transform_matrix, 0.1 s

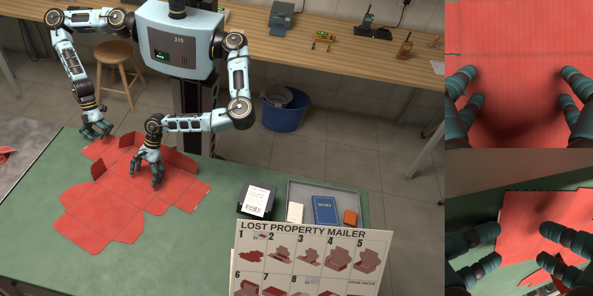R 376 -235 831, 36 35 -86, -7 93 35, 34, tips 20 -24 110, 19 27 111, -19 26 111, -19 -26 111. L 488 40 845, 41 -9 -91, -23 -97 -1, 90, tips 19 53 131, 19 -53 131, -19 -50 132, -19 56 131. Base. Camera 1155 528 1882, -65 -19 -74, -33 94 5
right matrix: -0.930 -0.068 0.362 0.376 0.068 0.935 0.349 -0.235 -0.362 0.349 -0.864 0.831; gripper: 0.034; thumb: 0.020 -0.024 0.110; index: 0.019 0.027 0.111; middle: -0.019 0.026 0.111; ring: -0.019 -0.026 0.111
left matrix: 0.882 -0.225 0.414 0.488 -0.208 -0.974 -0.087 0.040 0.423 -0.009 -0.906 0.845; gripper: 0.090; thumb: 0.019 0.053 0.131; index: 0.019 -0.053 0.131; middle: -0.019 -0.050 0.132; ring: -0.019 0.056 0.131
base: 0.000 0.000 0.000

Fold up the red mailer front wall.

right matrix: -0.890 0.099 0.446 0.385 0.243 0.928 0.281 -0.231 -0.386 0.358 -0.850 0.828; gripper: 0.040; thumb: 0.019 -0.030 0.114; index: 0.019 0.026 0.111
left matrix: 0.882 -0.227 0.412 0.488 -0.203 -0.974 -0.101 0.037 0.424 0.005 -0.905 0.837; gripper: 0.089; thumb: 0.019 0.052 0.131; middle: -0.019 -0.044 0.133; ring: -0.019 0.053 0.131
